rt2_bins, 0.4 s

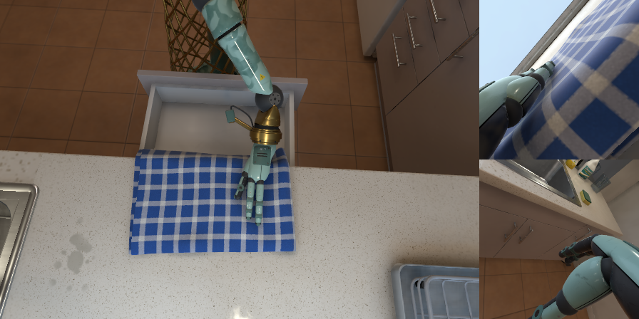R 426 3 1043, 0 0 -100, 100 0 0, 81, tips 13 -10 103, 18 89 104, 3 90 105. L 336 647 860, 26 24 -93, -67 -65 -36, 26, tips 47 -87 63, 22 -122 80, 2 -131 83. Camera 461 728 1457, -23 -24 -94, -74 67 1

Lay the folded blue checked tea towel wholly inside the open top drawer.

0 128 128 128 128 128 128 0 128 128 128 128 128 128 128 128 128 137 131 127 127 127 118 219 128 128 128 128 129 129 129 129 129
